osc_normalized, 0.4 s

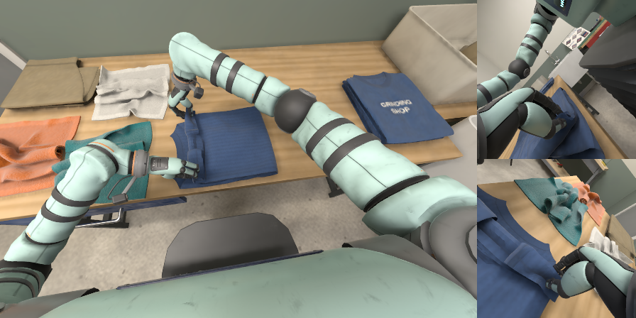R 542 92 854, 0 -27 -96, 0 96 -27, 3, tips 14 34 104, 18 50 105, 2 49 104. L 322 90 853, -1 -41 -91, 0 91 -41, 2, tips 14 -36 102, 18 -51 105, 4 -51 105. Base. Head -9 54. Camera 158 -9 1290, 41 -9 -91, -15 -99 3

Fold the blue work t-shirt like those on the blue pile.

[-0.008, 0.003, -0.034, -0.010, -0.007, -0.002, 1.00, -0.018, -0.062, 0.066, 0.006, 0.046, 0.033, 0.002, 0.019, 0.018, -0.011, 0.003, -0.036, 0.033, -0.007, 0.000, 1.00, -0.009, 0.027, 0.037, 0.000, -0.025, 0.025, 0.000, -0.013, 0.009, 0.000, 0.000, 0.000, 0.000, 0.000]
